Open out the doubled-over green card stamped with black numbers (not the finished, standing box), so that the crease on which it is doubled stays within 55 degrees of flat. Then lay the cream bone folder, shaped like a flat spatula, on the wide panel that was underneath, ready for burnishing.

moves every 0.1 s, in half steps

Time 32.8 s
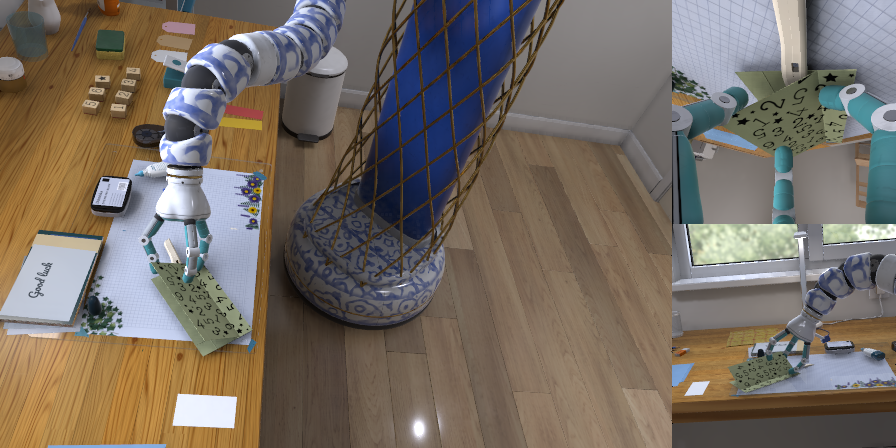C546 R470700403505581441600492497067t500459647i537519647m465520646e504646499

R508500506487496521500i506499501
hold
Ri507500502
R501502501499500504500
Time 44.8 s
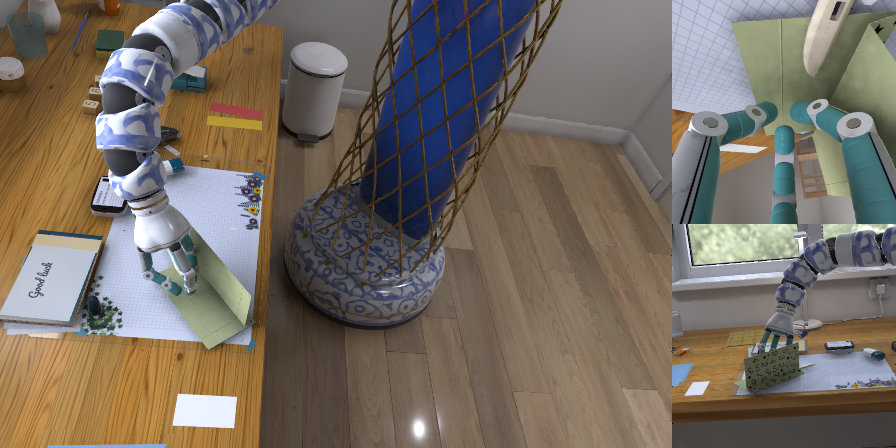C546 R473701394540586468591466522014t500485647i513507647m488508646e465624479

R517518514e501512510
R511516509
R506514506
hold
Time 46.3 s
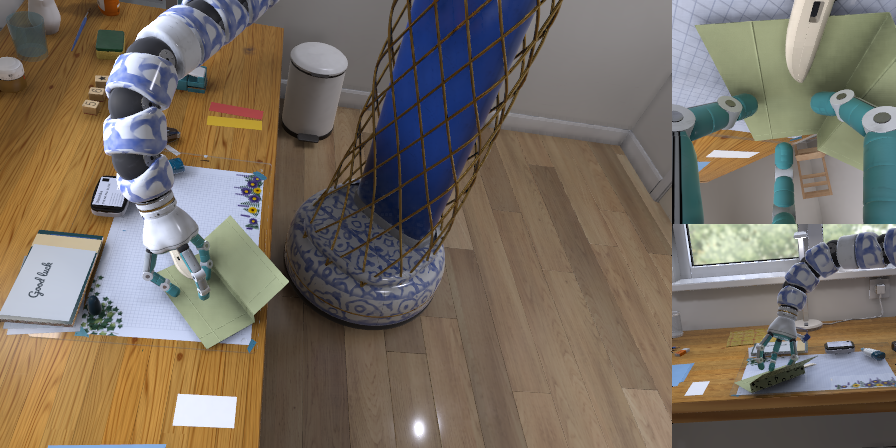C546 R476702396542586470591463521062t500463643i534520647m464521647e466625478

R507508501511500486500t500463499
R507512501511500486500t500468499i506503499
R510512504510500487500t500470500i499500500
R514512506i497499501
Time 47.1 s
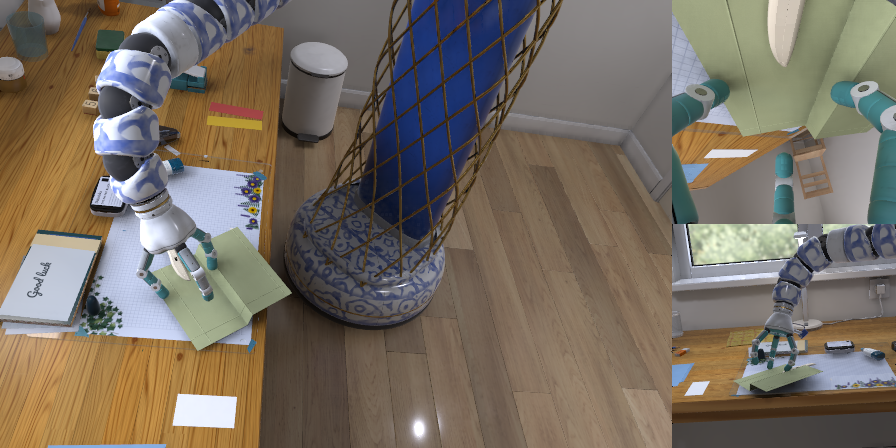C546 R477700395545586475589458519090t500443644i544526647m456526647e468620472

R521520513500500494500t500520501i472484493m528483493
R523520514499500496500t500536494i460477483m540477483
R525514511499500496500t500499500i512507501m488507501
R520500509496500499500t500483502
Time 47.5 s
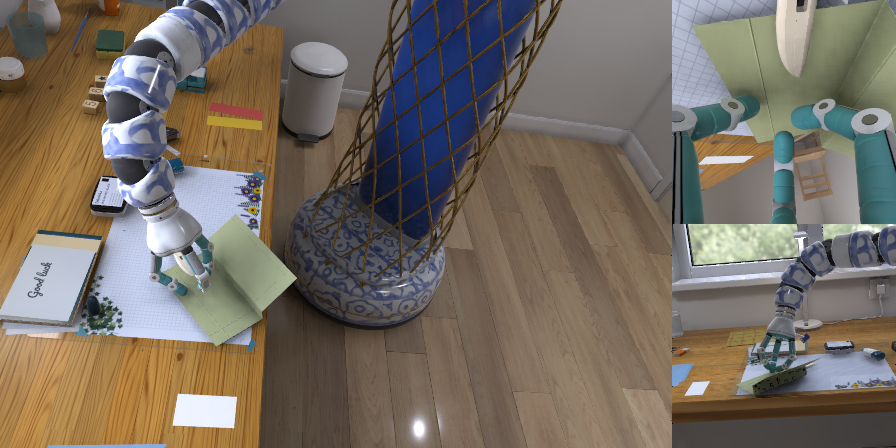C546 R479703396545586474589459519030t500469643i516509639m484509639e467624476

R516494507493500504500t500477504i528516507
R510500507491500506500t500480503i512507501
R510504504493500507500t500481502i505503500
R510506504491500508500t500481501i503502500
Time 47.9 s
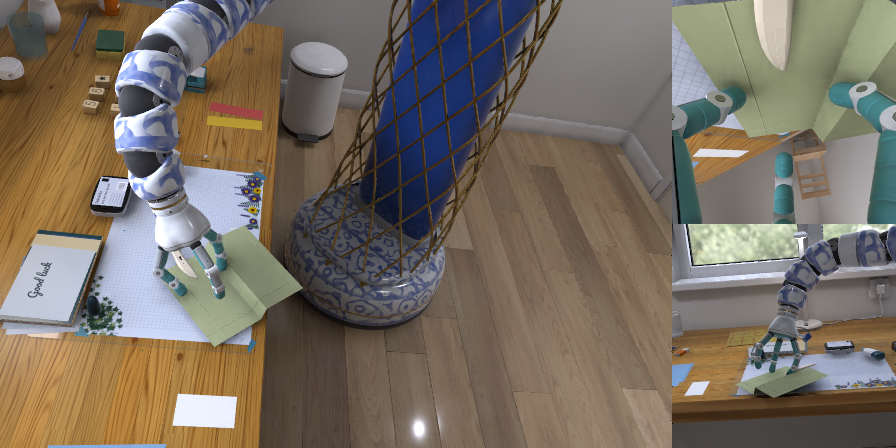C546 R481701397542586471591463521080t500455646i543525646m457525646e468624480

R513508504491500508500t500482501
R514508506490500510500t500482501
R511510506491500508500
R511510506493500507500t500484500
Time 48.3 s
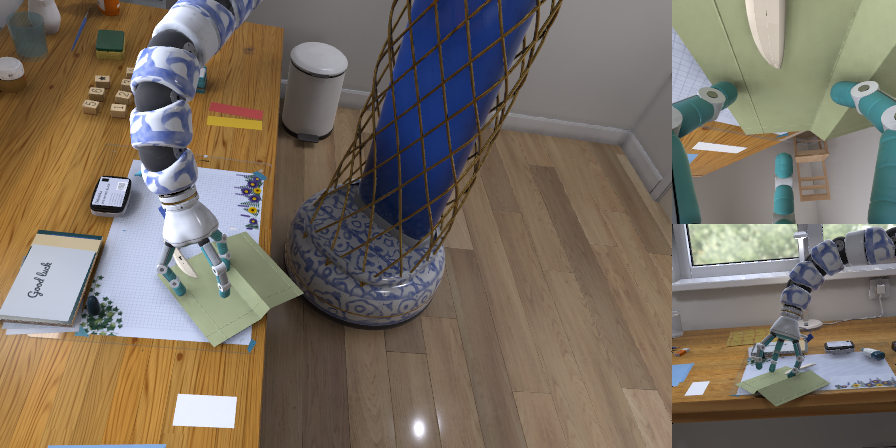C546 R483701398536587466593470523086t500449647i544525646m456525646e469621485

R510510504494500506500t500486500
hold
Rt500489500
Rt500492500i503502501
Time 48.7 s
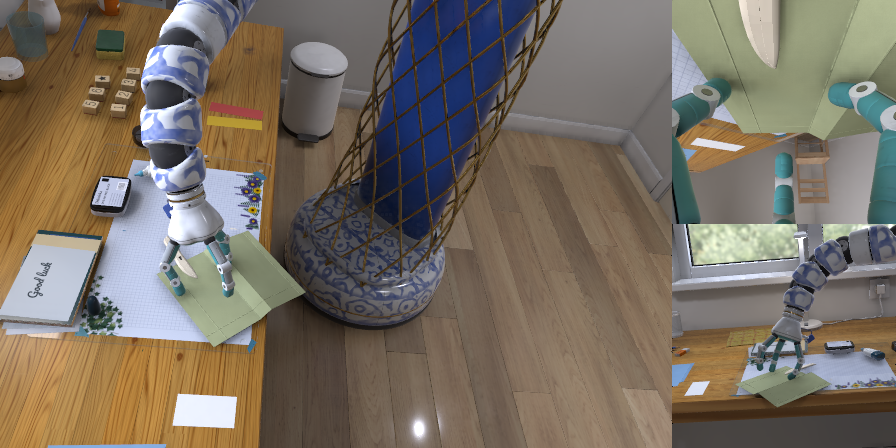C546 R484701399533587464594475524087t500444647i542524646m456525646e470620487

Rt500493500
R503508500500502497500t500494500i504503501
Rt500495500
Rt500496500i505503501
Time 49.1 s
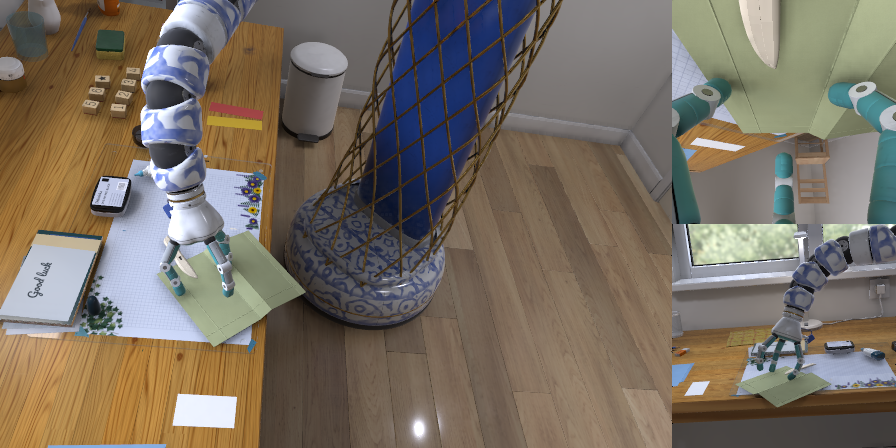C546 R484701399533587464594475524087t500444647i542524646m456525646e470620487

Rt500497500
Rt500498500i505504501
R503508500t500499500
Rt500499500i506504501
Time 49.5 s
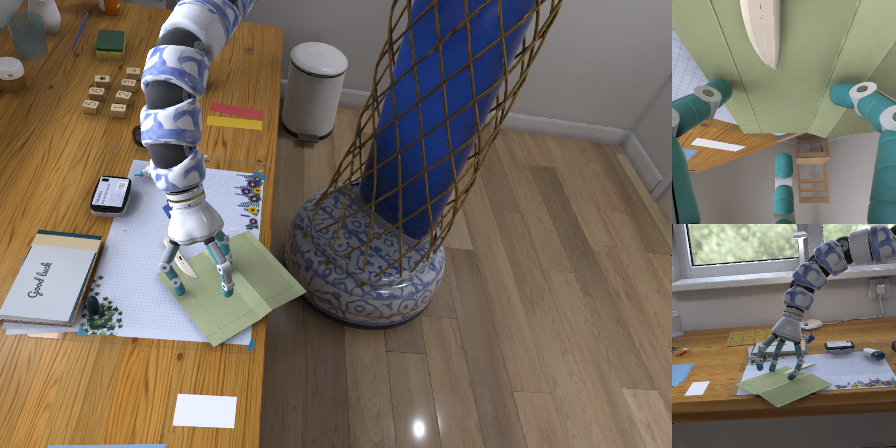C546 R483701398533587464594475524087t500445647i543525647m456525646e470620487

Rt500500501
Rt500501500
hold
R504500501t500502500
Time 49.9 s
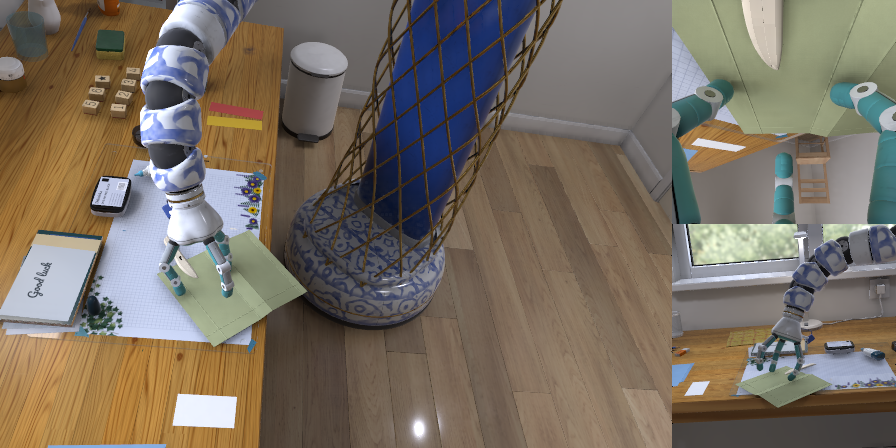C546 R483702398533587464594475524087t500446646i543526647m456525646e470620487

R504490501i506502500
R504470501t500502500i507502500
R503444500t500502500
R503438500i501500500e493464507
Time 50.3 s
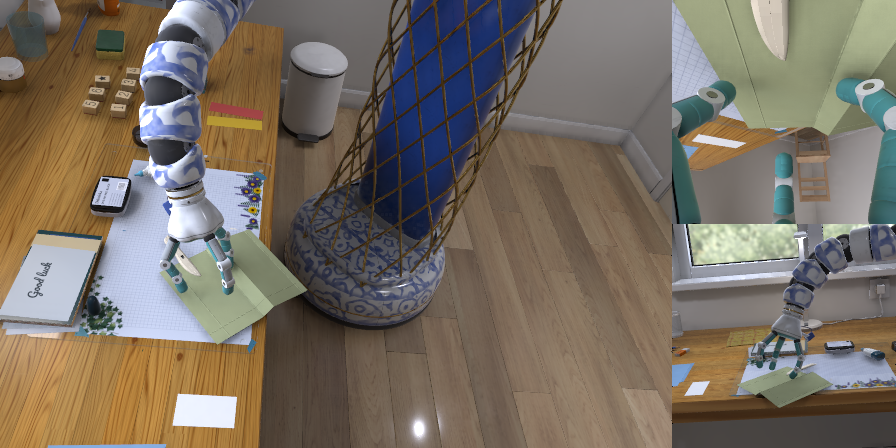C546 R484698398534587464594474523090t500448647i549528647m456525646e470618488

R503454500i496498499e496472501
R501478501e497484500
Ri496498500
hold
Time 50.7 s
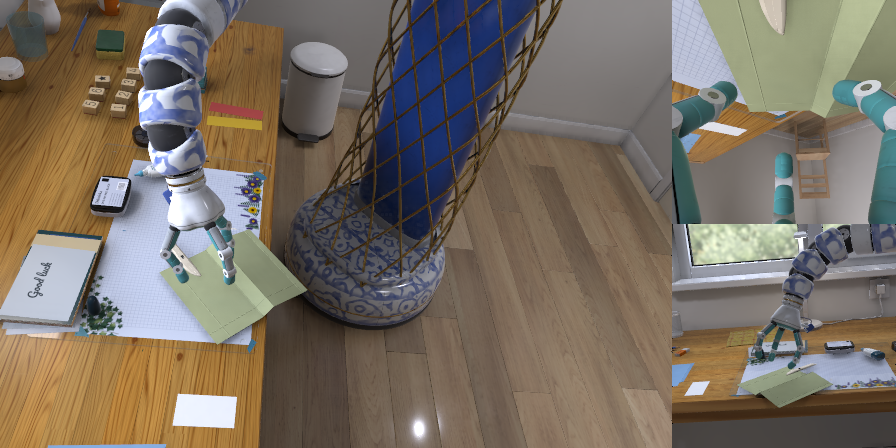C546 R484693399534587464594473523086t500449647i545526646m456525646e470614488

hold
hold
hold
Rt500495501i504503501m496502501
Rt500485502i513508502m487507502
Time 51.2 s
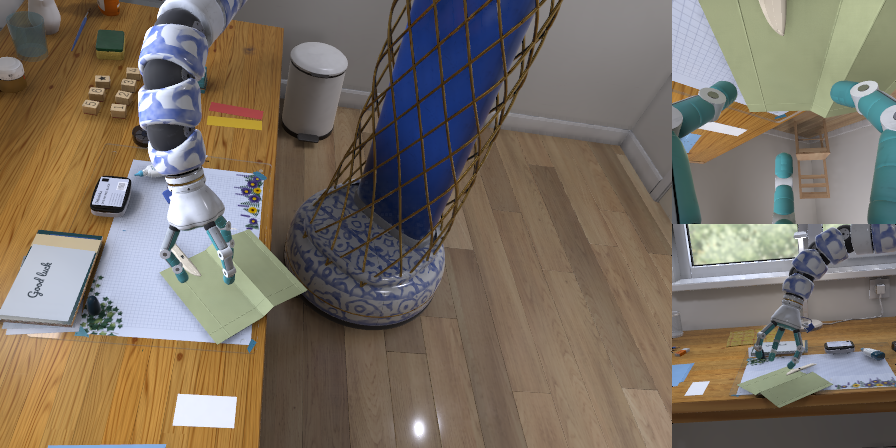C546 R484693399534587464594473523087t500448647i545526647m455526647e469614488

Rt500478502i521512501m479512502
Rt500476499i522512499m478513499
Ri514508498
Rt500492498i507504498
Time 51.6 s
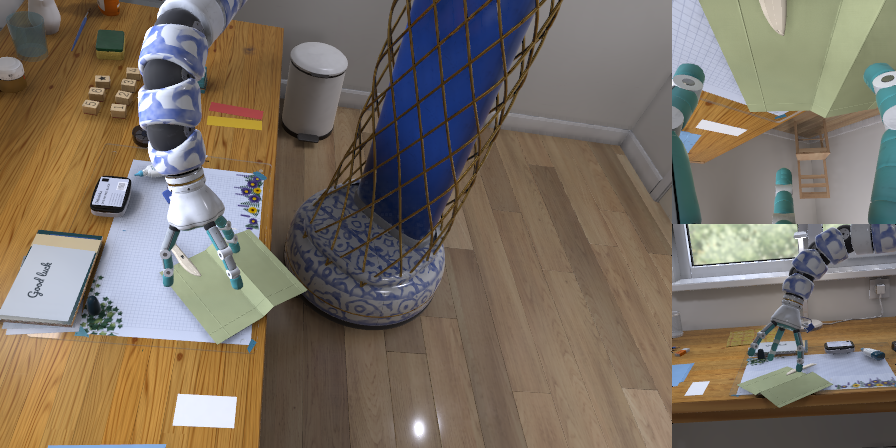C546 R484693399534587464594473523142t500421648i569540648m431540647e469614488

Rt500497499
hold
Rt500505500i495497500m505497500
R499496504504508499500t500513500i490494500m510494500
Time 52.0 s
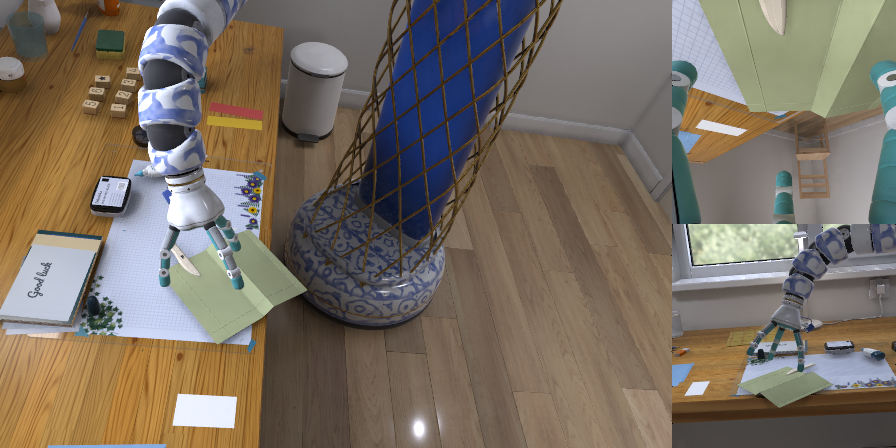C546 R484693399534587464594473523142t500419647i569540647m431540647e469614488

R494494508510516499500t500512500i490495500m510494500
R491492511513522499500t500509499i491495499m509495499
R490492513514524497500t500506500i491495500m509495500
R491494514514524497500t500505500i490494500m509495500
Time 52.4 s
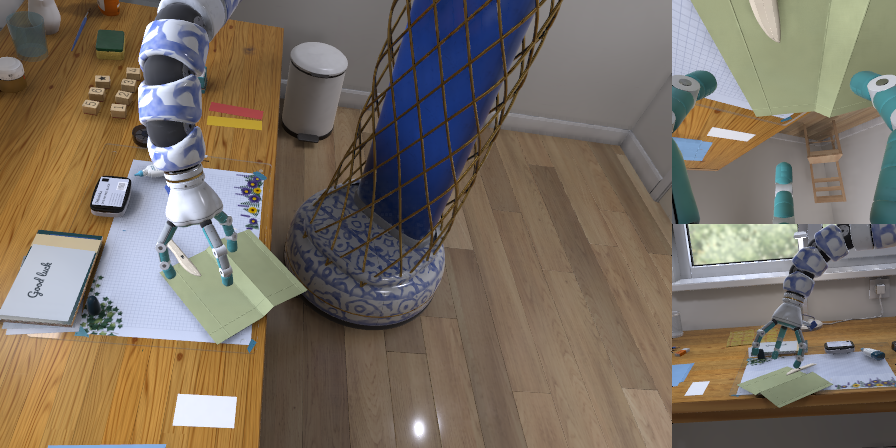C546 R482692400531588465595471512114t500434647i556532647m444532647e470610488

R491496514514524497500t500505500i490494500m510494500
R491494514516524499500t500507500i490494500m510494500
R491494514516524499500t500508500i490494500m510494500e504476493
R490494513516526499500t500508500i490494498m510494498e503488497
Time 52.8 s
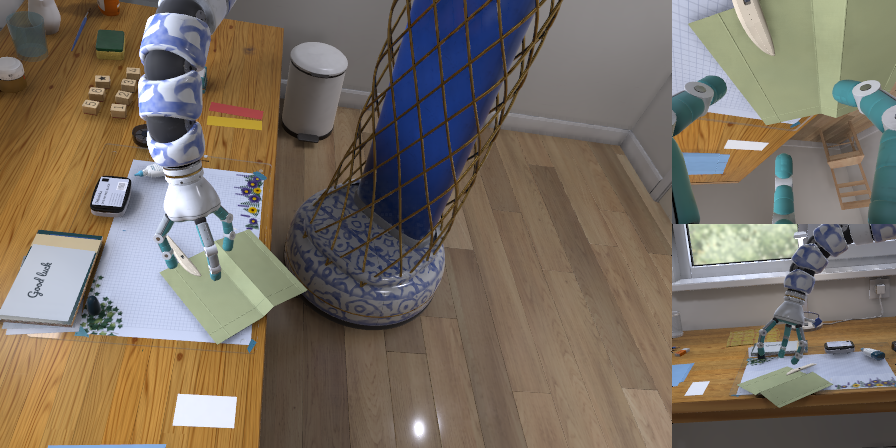C546 R480691402528591469595470497090t500442647i544525647m456525647e470605487

R490496513513526499500t500508500i490494494m510494494e503494497
R489496514513526499500t500508500i490494490m510494490
R490498515513526499500t500508500i490495488m510495488e500504503
R490496515514526500500t500512494i496498494m504498494e503504497
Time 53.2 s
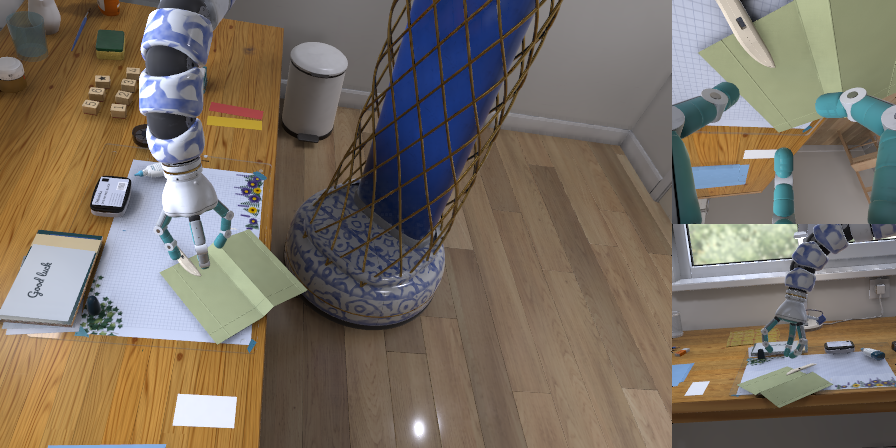C546 R478691405524593472593470481062t500452647i530517637m470517637e471604487

R490496513514526500500t500512491i497498496m503499496
R490498513514526500500t500511488i499499498m501499498e503498494
R490500513513526499500t500509494i496498498m504498498
R491500514511526500500t500511499i488493493m512493493
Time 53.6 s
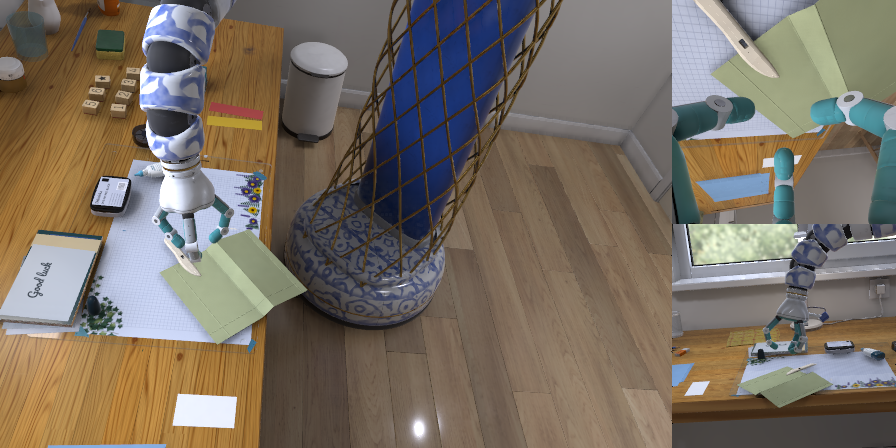C546 R476691407521595475590472466047t500467635i527515633m473516633e471604487

R491500514511526500500t500499502i501500500m499500500
R491500514513526502500t500499497i503502501m497501501e503508497
R490498513513526502500t500497497i506504503m494504503
R489498514511528500500m497502501e499518501
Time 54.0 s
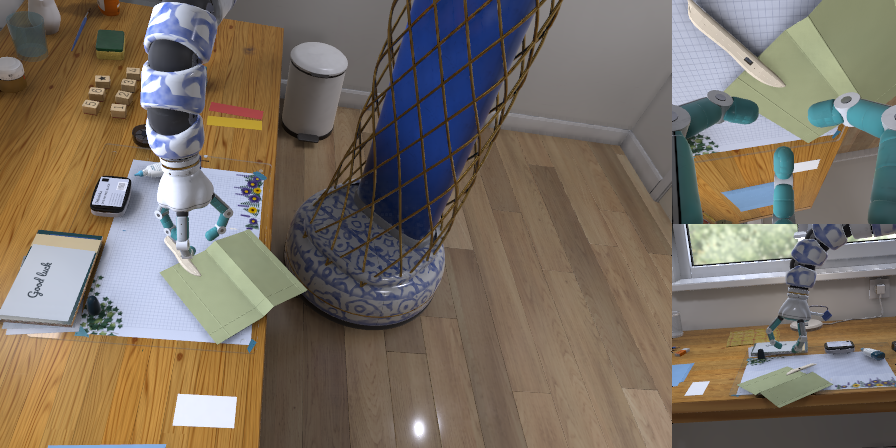C546 R474691409517596479584474451044t500469634i526515632m474515632e472603487

R490502515511528500500t500499499
R491502514511528500500
R493500513510526501500
R491500514511526503500e503510497
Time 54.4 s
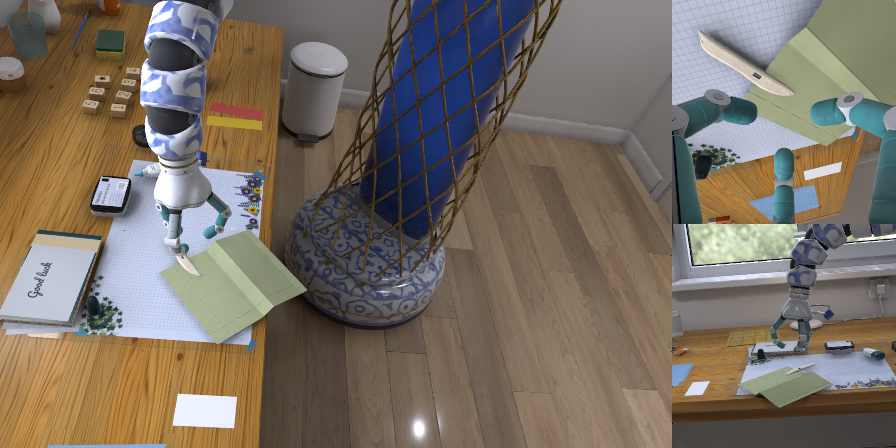C546 R472691411514597482575478438047t500468633i527516632m473516632e472603487

R491502514511526503500e503512500
R490504515511528503500e503512497
R491504514510528501500
R491502514510528501500
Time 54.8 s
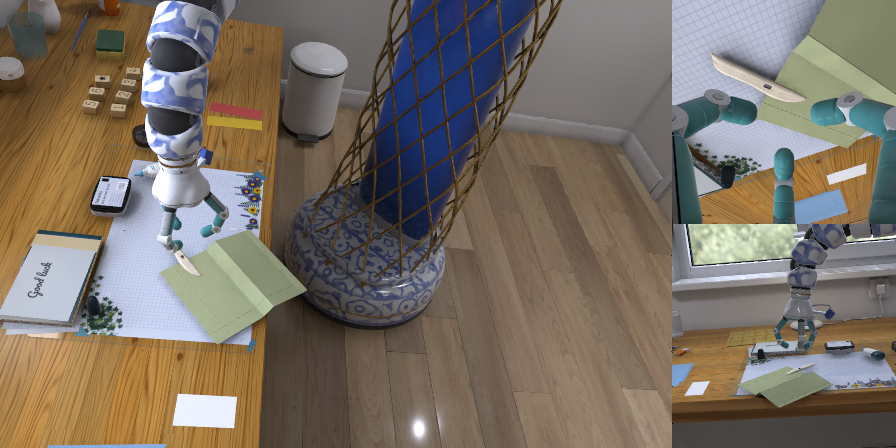C546 R470692414510599486565483426047t500468633i527516632m473516632e473604487

R491504514511528503500
R491504514511528503500
R493504516510528504500
R493506516510526504500e503518497
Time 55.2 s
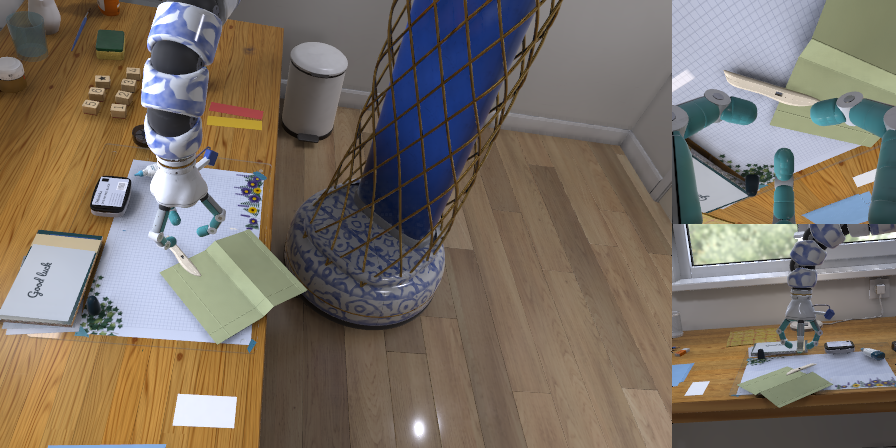C546 R468693416507599490553488416047t500468633i527516632m473516632e474601485

R493506516510526504500e503520500
R491506514510528504500
R490506513507528504500
R493506513507528504500
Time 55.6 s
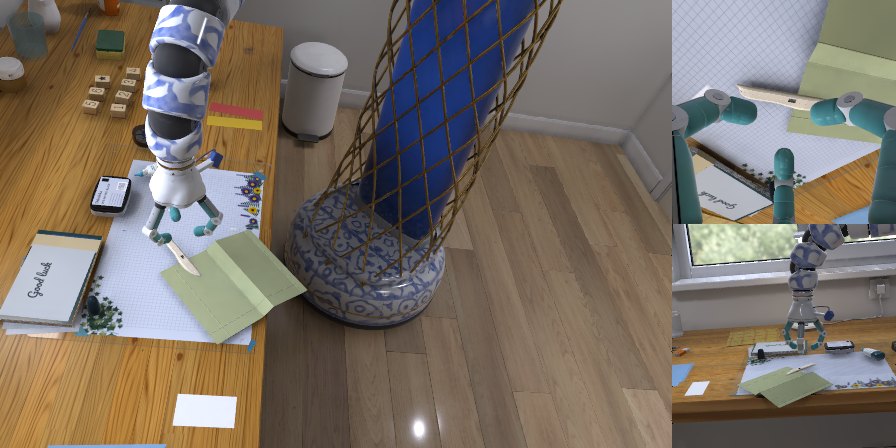C546 R466694418504600495540493408047t500468633i527516632m473516632e474603485

R493508516508526506500e504510493
R493508516508528506500e504524496
R491508514508526506500e503526497
R496508510506520503500e500516494
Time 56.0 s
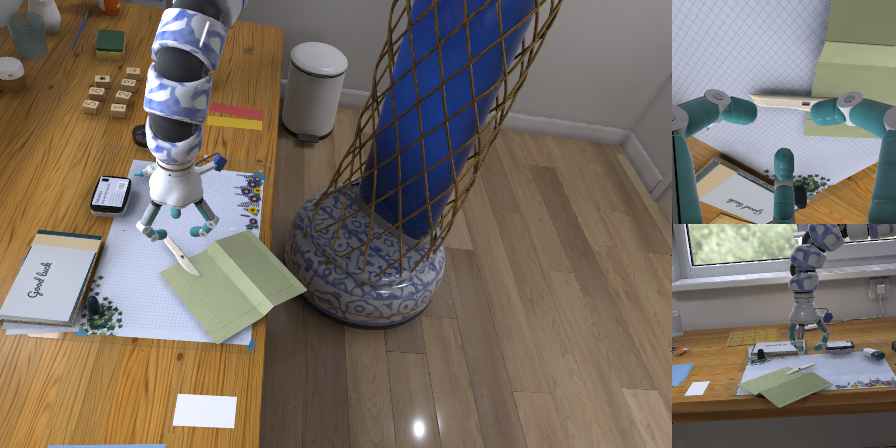C546 R465696421501600499526498403047t500468633i527516632m473516632e475605485

hold
hold
hold
hold
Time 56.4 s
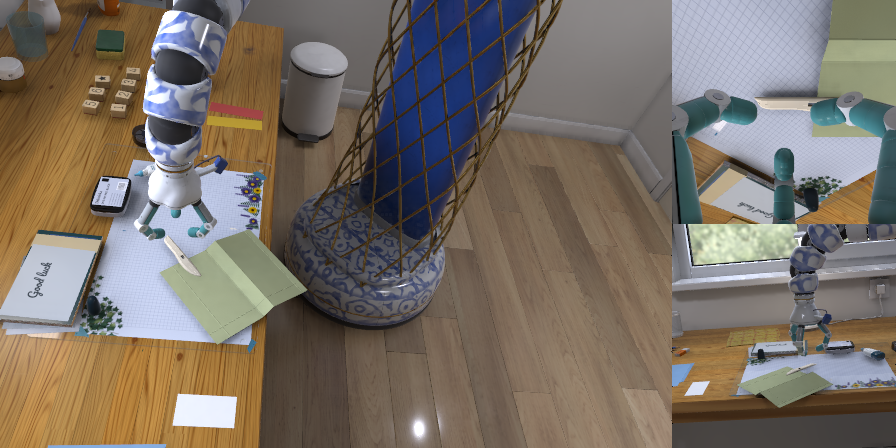C546 R464697421500600500521500402047t500468633i527516632m473516632e475606484

hold
R501512501
R501526501
R501538501
R501542501
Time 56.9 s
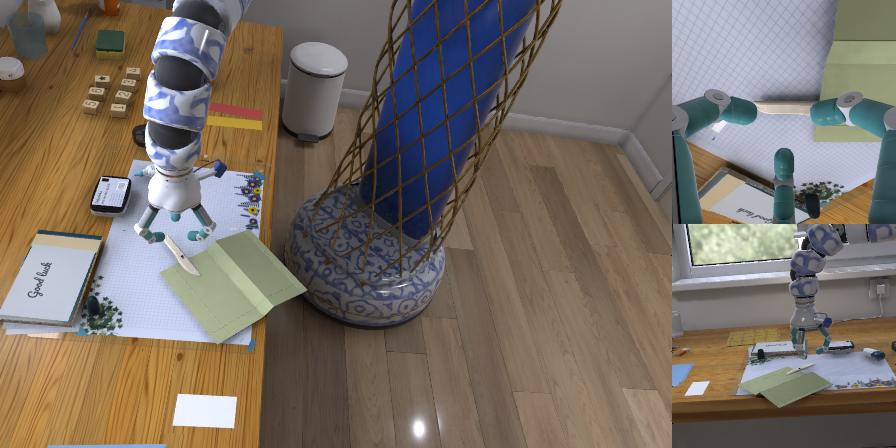C546 R464700422500600500521500402047t500468633i527516632m473516632e475607484

R503542503
R503542503
R503538503
R501530501
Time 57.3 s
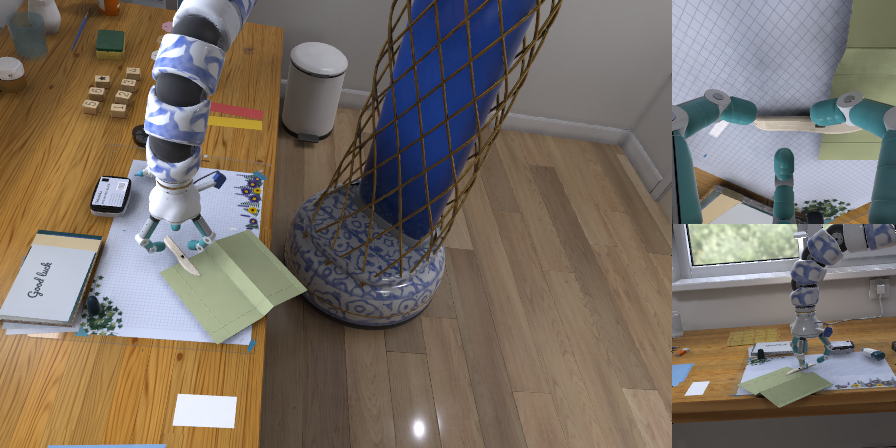C546 R464707422500600500521500402047t500468633i527516632m473516632e475611483

R503518500
hold
hold
hold
Rt500504500i496497500m504498500
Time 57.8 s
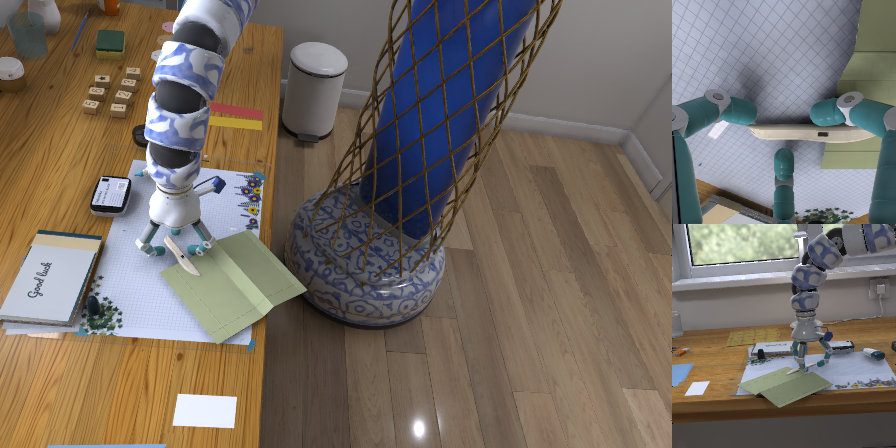C546 R464709422500600500521500402047t500468633i527516632m473516632e475612482

hold
Ri496497500m504498500
Rt500506500i496498500m504498500
Ri496498500m504498500
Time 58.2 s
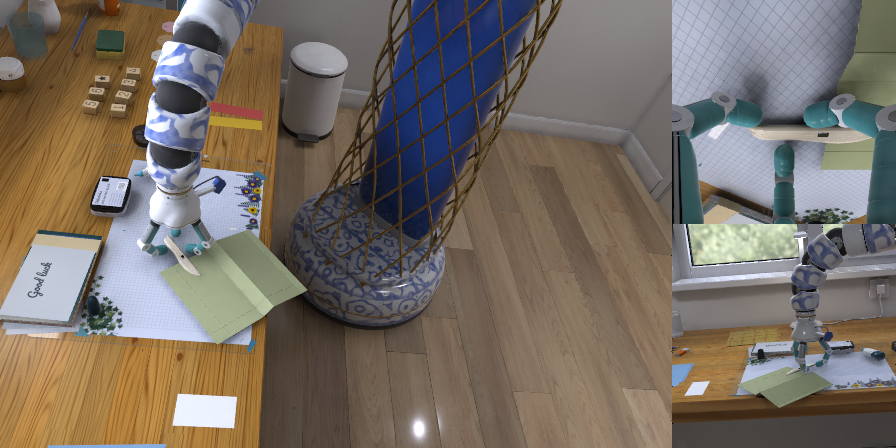C546 R464709422500600500521500402036t500473632i522513632m477513632e475612482

Ri496498500m504497500
Rt500503500i496498500m504497500
Ri496498500m504498500
Rt500503500i496498500m504498500
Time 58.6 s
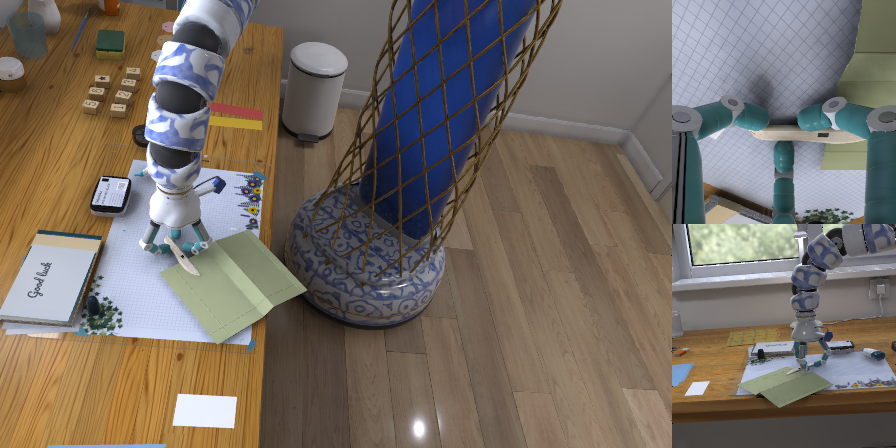C546 R464709422500600500521500402026t500479632i517510632m482510632e475612482

Rt500503500i496498500m504498500
Rt500504500i496498500m504498500
Rt500504500i496498500m504498500
Rt500504500i496498500m499500500
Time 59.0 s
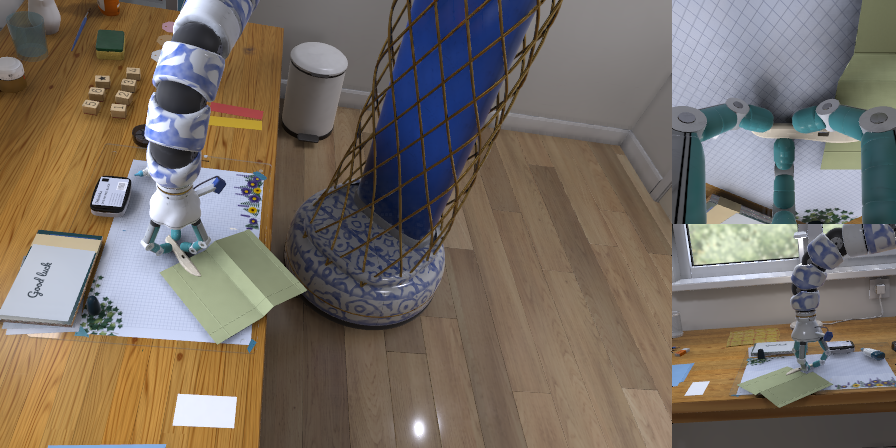C546 R464709422500600500521500402018t500482633i514508633m485509633e475612482

Rt500505500i495498500
Rt500505500i495498500
Rt500505500i495498500
Rt500505500i495497500
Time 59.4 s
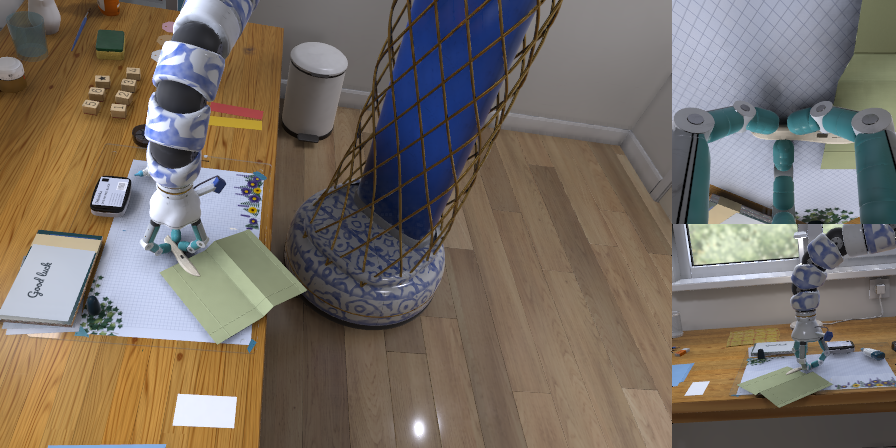C546 R464709422500600500521500402014t500487633i510506633m483510633e475612482

Rt500505500i495497500
Rt500505499i495497499
Rt500506499i495498499m501500499
Rt500501498i497500498m503499498
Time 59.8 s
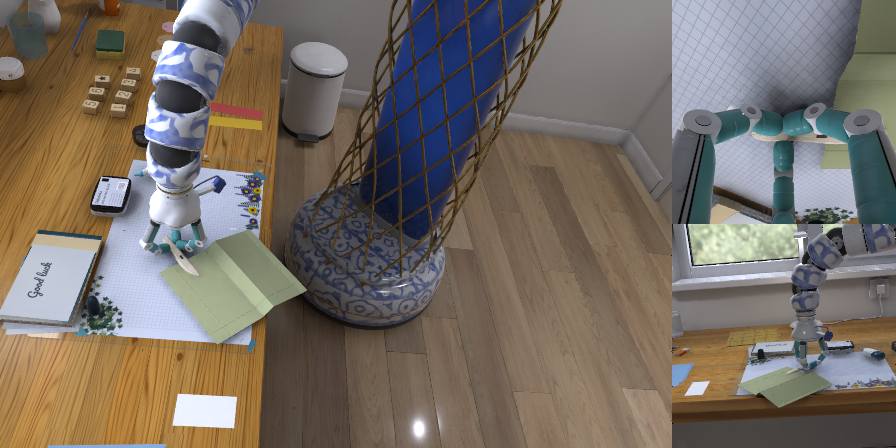C546 R464709422500600500521500402009t500491634i507503634m482510633e475612482

Rt500503497i495498496m506497497
hold
hold
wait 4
R503492500
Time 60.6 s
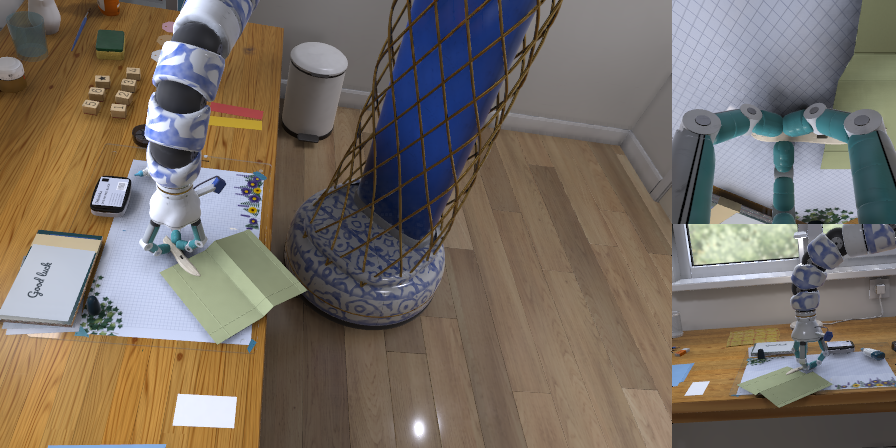C546 R464709422500600500521500402009t500491633i507503633m482510633e475612482

R503486500
R501478501
R504474499
R518478485
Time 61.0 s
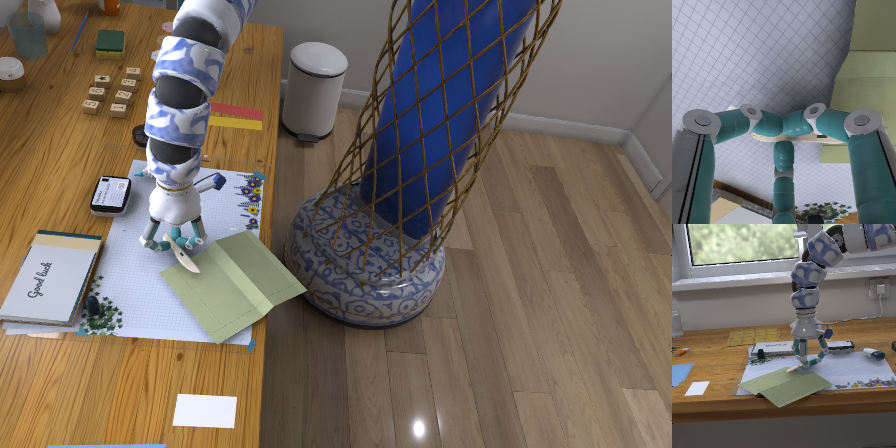C546 R464706422500600500521500402009t500491633i507503633m482510633e475611483

R536484468
R548490455
R556496448
R556498448
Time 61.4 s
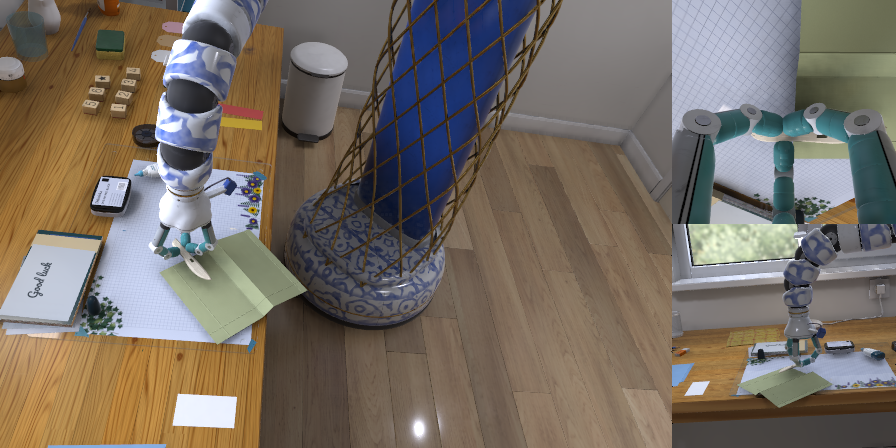C546 R470705416500600500521500402009t500491633i507503633m482510633e480611478

R557502449501502501500
R558506451
R554510455
R541514468499500501500
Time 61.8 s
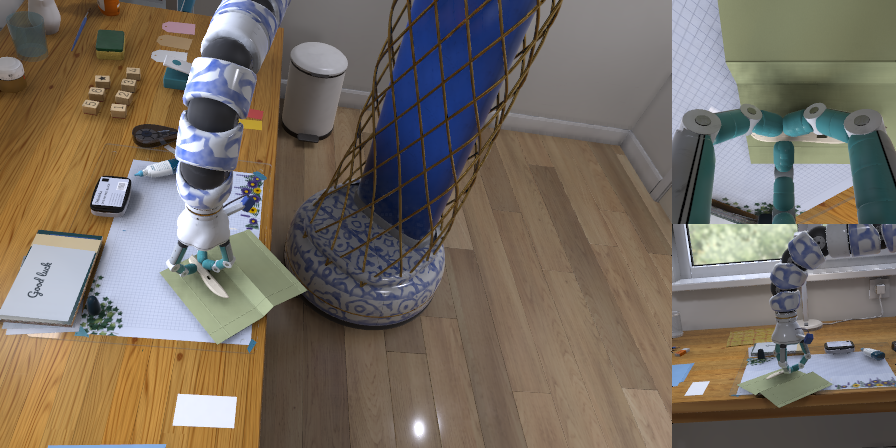C546 R479706408500600501520501402009t500491633i507503633m482510633e488614470

R524516482
R509514494
R504512499
hold
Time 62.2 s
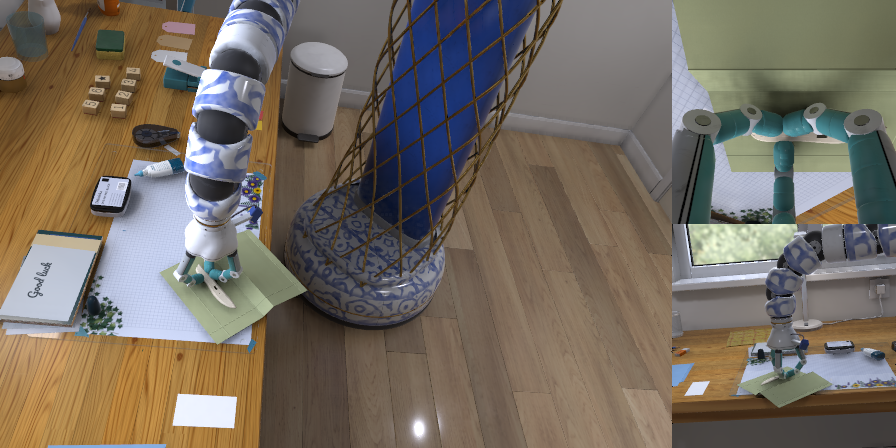C546 R482708406500600500520500402009t500491633i507503633m482510633e490616468

hold
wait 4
R500500503
hold
hold
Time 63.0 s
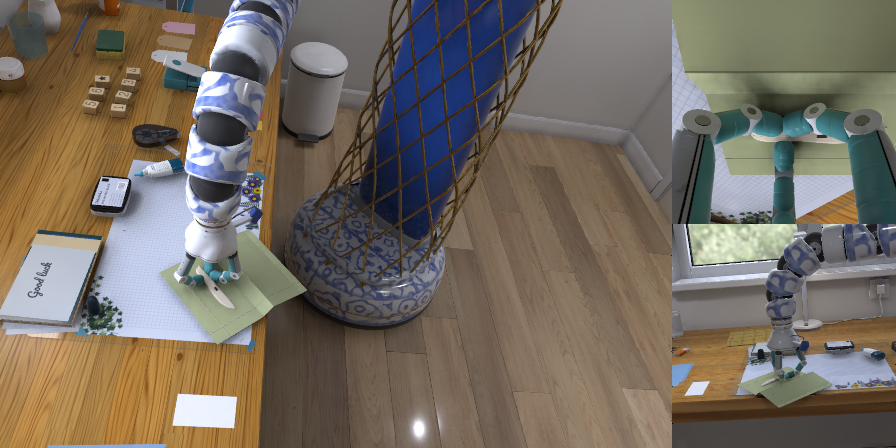C546 R482709406500600500520500402009t500491633i507503633m482510633e490616469

hold
hold
Rt500499499i499501498m504498498
Rt500490500i508506500m500500499
Rt500484501i514509500m497502499
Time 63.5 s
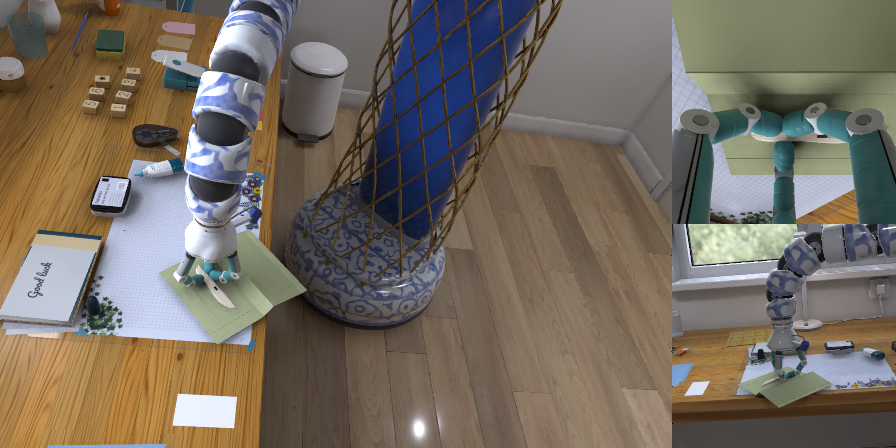C546 R482709406500600500520500402012t500488632i509504632m482510633e490616469

Rt500485500i514510500m496502500
Rt500491501i509506500
Rt500495500i503502500
Rt500498500
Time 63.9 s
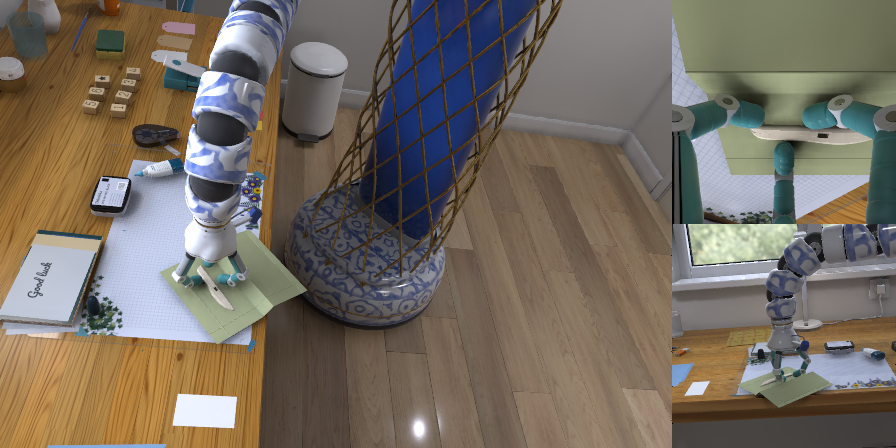C546 R482709406500600500520500402034t500474633i522513632m479512632e490616469

Rt500499500
Rt500501500
Rt500502500
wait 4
R503498500
hold
hold
R503490500
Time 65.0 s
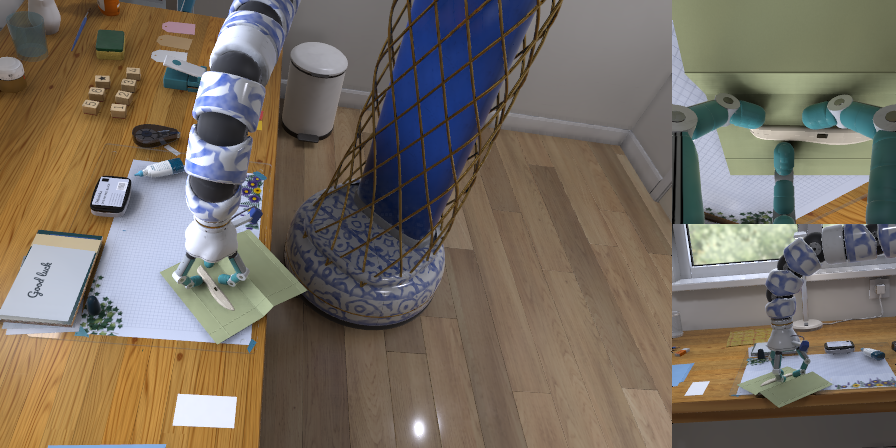C546 R482709406500600500520500402034t500475633i521512632m479512633e490616468

R503482500
R503474500
R501468501
R501458501
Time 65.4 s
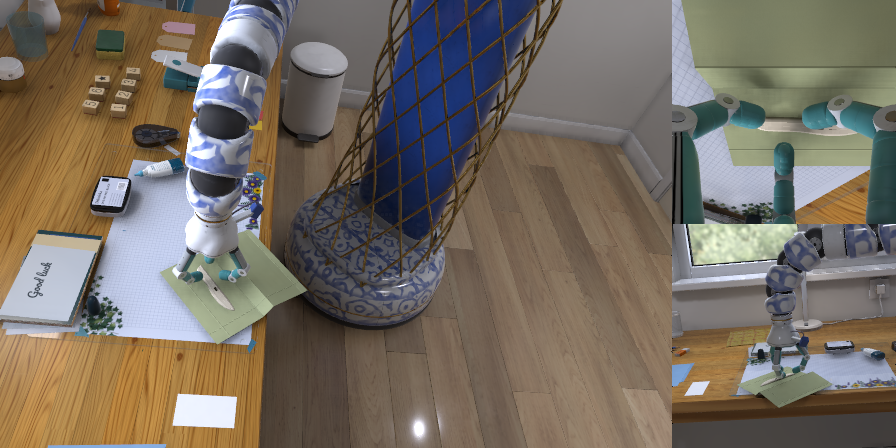C546 R482705406500600500520500402034t500475633i521512632m479512633e490614469

R503446500
R503438500
R501436499
R500452500
